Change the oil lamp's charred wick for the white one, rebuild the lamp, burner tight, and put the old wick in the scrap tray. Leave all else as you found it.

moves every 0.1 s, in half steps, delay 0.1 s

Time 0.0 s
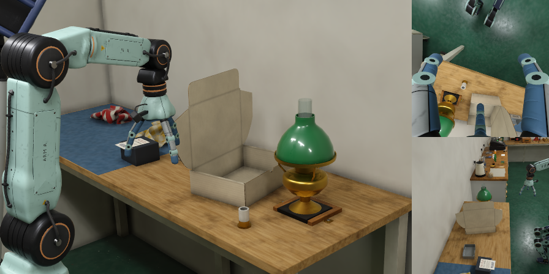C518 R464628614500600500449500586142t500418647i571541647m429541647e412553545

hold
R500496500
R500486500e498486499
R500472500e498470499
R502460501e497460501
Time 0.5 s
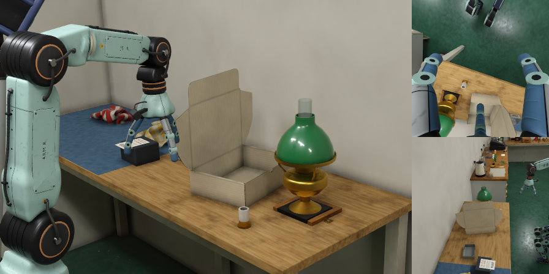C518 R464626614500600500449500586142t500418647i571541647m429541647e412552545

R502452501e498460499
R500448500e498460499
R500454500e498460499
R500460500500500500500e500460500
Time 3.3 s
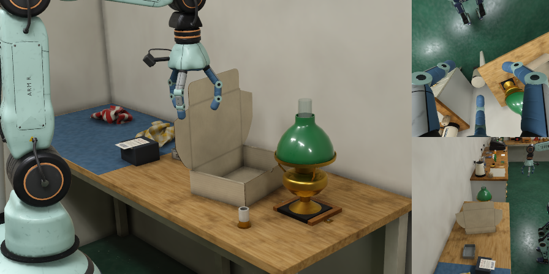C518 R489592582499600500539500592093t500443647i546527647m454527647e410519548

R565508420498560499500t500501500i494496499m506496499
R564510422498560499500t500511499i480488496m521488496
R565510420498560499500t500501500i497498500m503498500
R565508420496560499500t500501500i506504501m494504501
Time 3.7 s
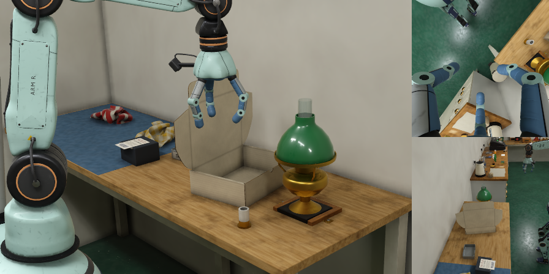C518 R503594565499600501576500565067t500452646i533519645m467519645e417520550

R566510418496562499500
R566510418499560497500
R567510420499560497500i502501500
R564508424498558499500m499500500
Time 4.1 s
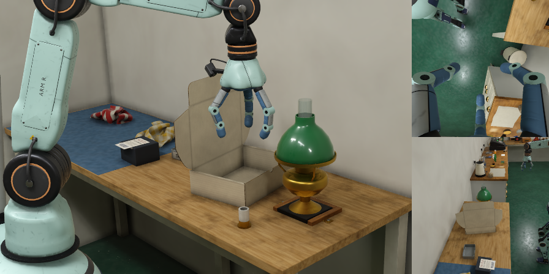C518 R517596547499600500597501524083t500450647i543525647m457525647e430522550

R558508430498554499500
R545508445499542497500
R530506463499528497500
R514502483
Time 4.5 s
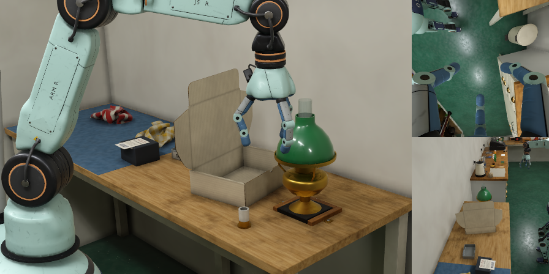C518 R528598533499600500599501487083t500450647i543525647m457525647e442526546

R504498495500504500500
hold
hold
hold
B504502502
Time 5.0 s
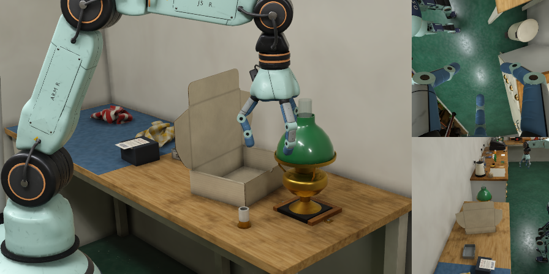C518 R529598532499600500599501483083t500450647i543525647m457525647e444527545

B511506505
B520511509
R504502508 B528515513
B535519516
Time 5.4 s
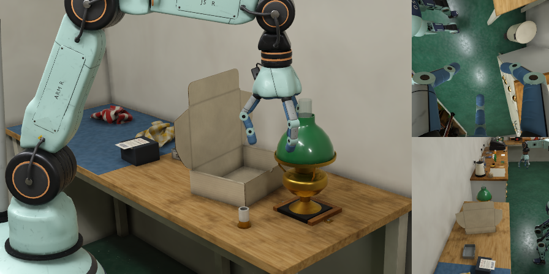C518 R532597537500600500599500485083t500450647i543525647m457525647e447527550

B541523519
B546526522
B550529524
B554531526
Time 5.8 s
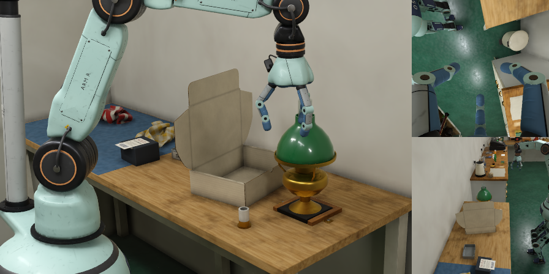C518 R542598562499600500600501491083t500450647i543525647m457525647e456527570

B556532527
B558533528
B558534528
B559534528
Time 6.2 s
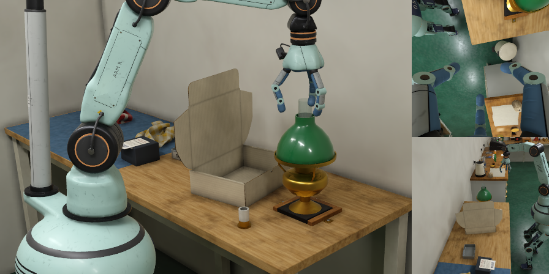C518 R555598599499600500600501499083t500450647i543525647m457525647e468527599

B558533527
B555531526
B551529524
B546526522
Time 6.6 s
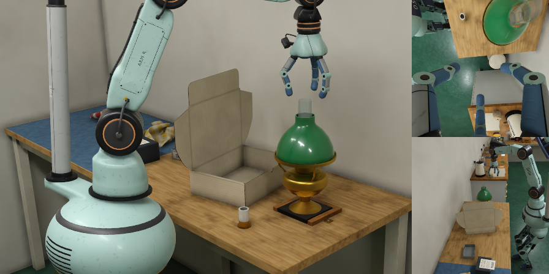C518 R564598637499600499600501508083t500450647i543525647m457525647e478527629

B541524520
B535520517
B529516514
B521511510
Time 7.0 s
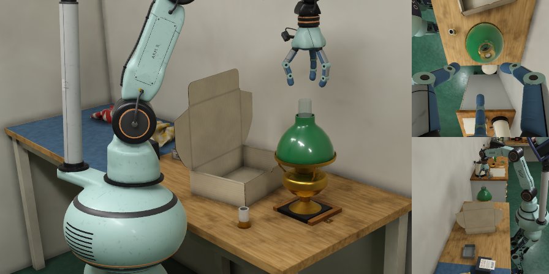C518 R568598665499600499599501514083t500450647i543525647m457525647e483527652

B514507506
hold
hold
hold
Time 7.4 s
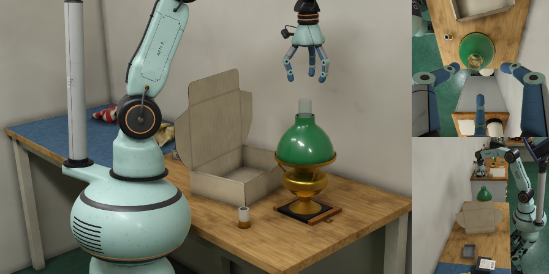C518 R570598675499600499599501516083t500450647i543525647m457525647e484527660

hold
hold
R497518498
R491538491
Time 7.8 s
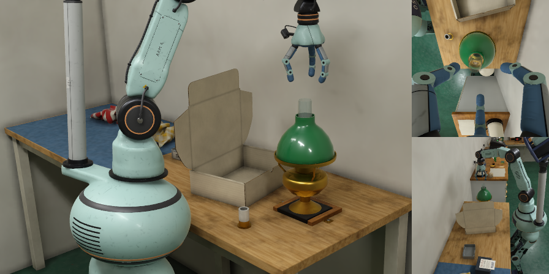C518 R569598674499600500599501516083t500450647i543525647m457525647e484527660

R488556489
R488568489t500501500i499499500m501500500
R493572493t500505499i494496499m506496499
R497572498t500504500i497498500m503498500
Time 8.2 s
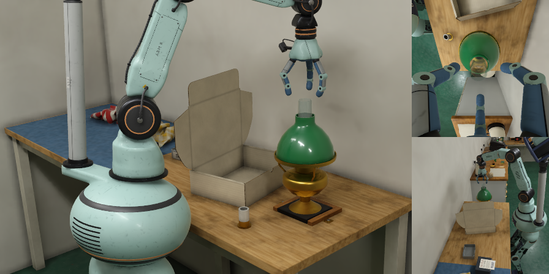C518 R567609672499600500599501516083t500450647i543525647m457525647e484527659

R500564500t500505500i494497500m506497500
R500554500t500500501i501500500m500501500
R500540500t500499500i501501500m499501500
R498528499t500499500
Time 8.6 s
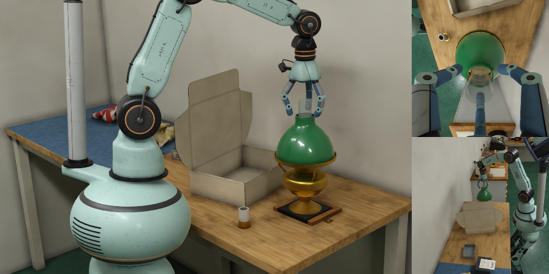C518 R567624672499600500599501516072t500455647i538522646m462522646e487528660

R498514499
hold
R500500500
Rt500506500i495497500m505497500
Rt500512500i490494500m510494500
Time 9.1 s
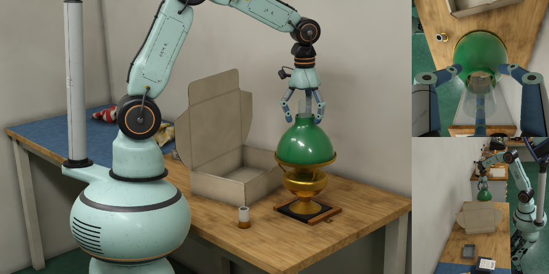C518 R566628671499600500599501516075t500454647i539523646m461523646e488529660

Rt500512500i490494500m510494500
Rt500511500i490494500m510494500
Rt500502499i497498499m504497499
Rt500507497i492495497m511493496
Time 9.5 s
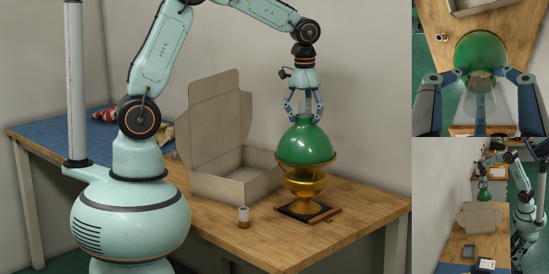C518 R566628671499600500599501516056t500465647i530518647m468519647e488529660

Rt500512495i485491494m518489493
Ri485492494
Rm516490494
Ri486493495
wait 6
R500480500
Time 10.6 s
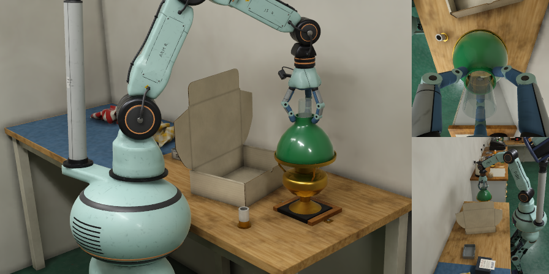C518 R566628671499600500599501516054t500465646i529517646m469519646e488529660

R500460500
R498436499
R500416500m515489494
R500402500
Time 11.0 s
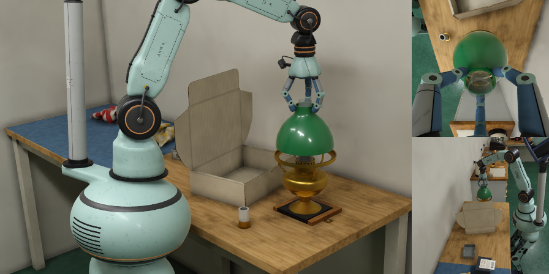C518 R566617671500600500599501516054t500465646i529517646m469518646e486528660

R500398500
R500394500
R500394503
R504396508
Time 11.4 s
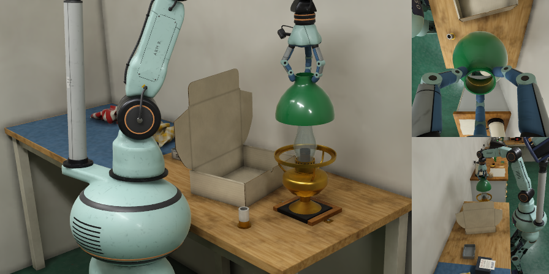C518 R567594671500600500599500516054t500465646i529517646m468518646e481526659

R509400519500502500500
R519424546500508500500
R532456572500514500500
R540490588500516500500
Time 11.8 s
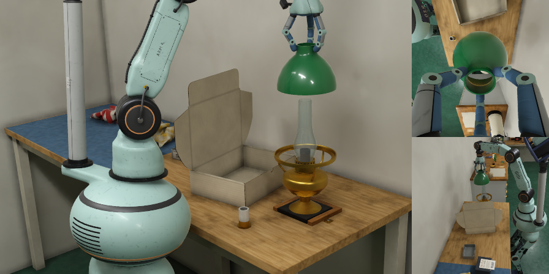C518 R570575679500600499599500511054t500465646i529517646m468518646e485527660

R542516589500516500500
R540540585500518500500
R534558576503518500500
R529574565503518500500
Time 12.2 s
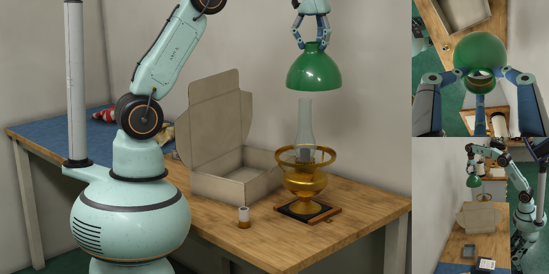C518 R579581698499600499600501498054t500465646i529517646m468518646e498536669

R523582554501518498500
R520586547501516498500
R519588546501516498500
R520592541500516500500
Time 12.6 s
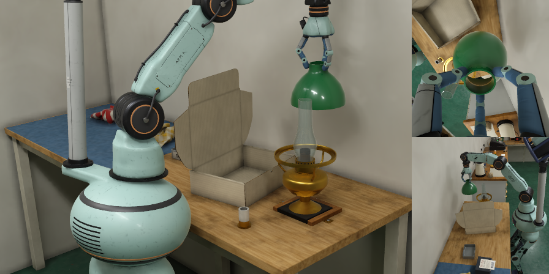C518 R584600710499600499599501485054t500465646i529517646m468518646e504543675

R518594540500516500500
R514598532501512498500
R509598521501506498500
R505598511
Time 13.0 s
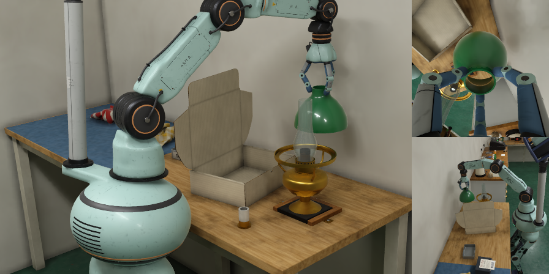C518 R588621718499600499597500475054t500465646i529517646m468518646e509550680

R502602504
R502600501
R500600500
R498600499
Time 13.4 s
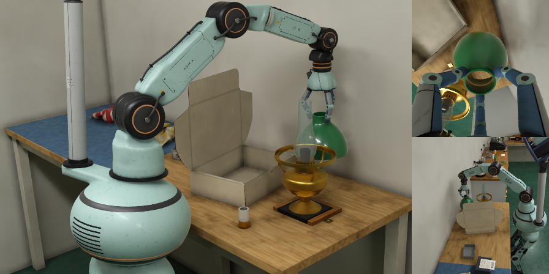C518 R588645719499600499597500474054t500465646i529517646m468518646e513555683

R498598499
R500590500
R500578500
R498554499
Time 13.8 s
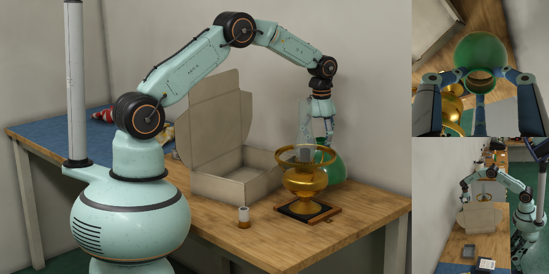C518 R588666719499600499597500474054t500465646i529517646m468518646e518563685

R498532499
R499520502
R499516502
hold
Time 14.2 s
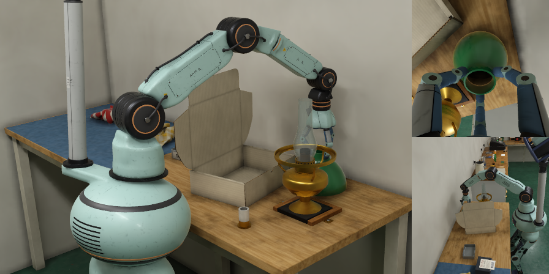C518 R588674719500600499597500474054t500465646i529517646m468518646e520567687

hold
R500502497t500509498i490494497m512491496
Rt500503499i497498499m504497499
R500502500t500499500i501501500m499501500
Rt500497500i502502500m497502500
Rt500495500i504503500m496502500
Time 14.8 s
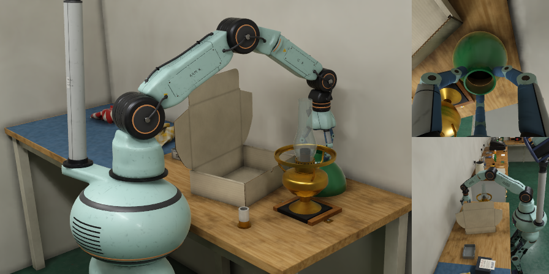C518 R588674719500600499597500474057t500463646i530517646m467519646e520567687

R500502500t500492500i508504500m494503500
Rt500495500i506503500m496502500
Rm498501500
hold
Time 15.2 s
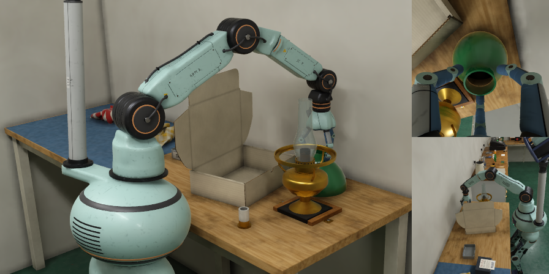C518 R588674719500600499597500474071t500457646i537521646m462522646e520568687

Ri501501501
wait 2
R500482500
R498460499500502500500
R497434493500506500500
R495416484500512500500t500501500i499499499m501500500
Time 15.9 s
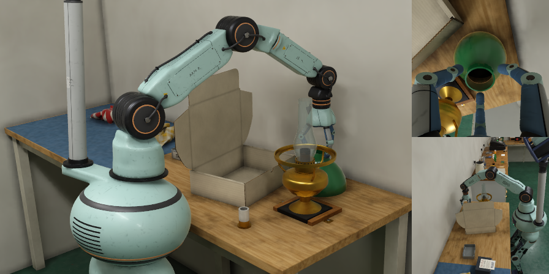C518 R588670719500600500596500474072t500457646i538522647m462522646e519565686

R488408472500522500500t500500501i499499500
R483410463500530500500
R483412458500534500500t500504500i495497500m505497500
R482410457499534502500t500501500i499500500m500500501
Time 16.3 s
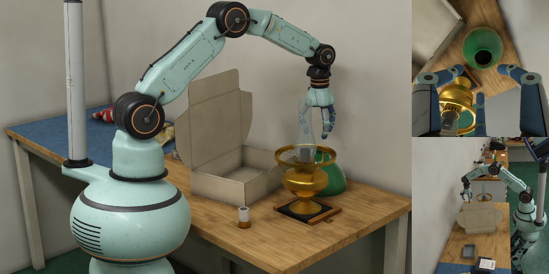C518 R585651713500600500591500459071t500457647i538522647m462522646e512553681

R480412456499534502500m501500500
R482412457500534500500t500499500i501500500
R482412457499534502500t500501500
R482412457499534502500i499499500m501499500
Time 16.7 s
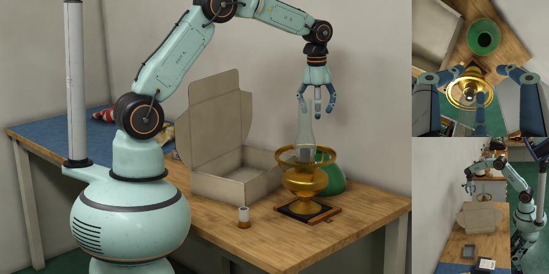C518 R581631704500600500577500436067t500458647i536521647m464521647e504542674

R480414456500534500500t500505499i494497499m506496499
R479416450500536500500t500501500i499500500m500499500
R473430438499536502500m499500500
R468448425499534502500t500499500i501501500m499501500
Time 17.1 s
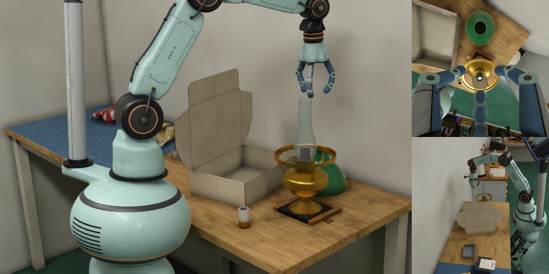C518 R577612693501600500557500418060t500461646i533519646m467519646e495534668

R464460420499534502500
R465468423499532502500t500501500
R473478441500524500500
R484484461500516500500
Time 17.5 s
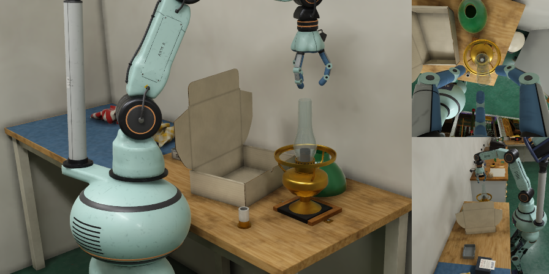C518 R569602677500600500535500406063t500460646i534520646m466520646e485527661

R491492481
hold
hold
hold
